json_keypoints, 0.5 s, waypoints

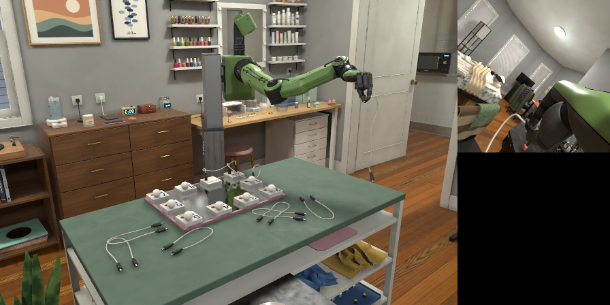R 394 -807 1209, -5 -59 -81, 8 -81 59, 0, tips 13 37 124, 16 59 125, 7 44 65, -10 42 58. Base. Camera -254 -2058 1415, 11 95 -29, 99 -12 -2
{"arm": {"points": [400.1, -736.0, 1305.3, 393.2, -798.7, 1202.8, 394.9, -814.9, 1214.5], "thumb": [13.4, 37.2, 123.6], "index": [16.3, 59.3, 125.3], "middle": [6.9, 44.2, 65.5], "ring": [-10.0, 42.0, 58.3]}, "base": [0.0, 0.0, 0.000]}

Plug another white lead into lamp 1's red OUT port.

{"arm": {"points": [391.3, -738.8, 1168.8, 330.5, -765.0, 1068.2, 333.7, -784.1, 1073.2], "thumb": [14.3, 42.4, 122.3], "index": [17.1, 53.5, 123.1], "middle": [6.9, 44.2, 65.6], "ring": [-10.0, 42.7, 57.9]}, "base": [-0.1, 0.0, 0.000]}
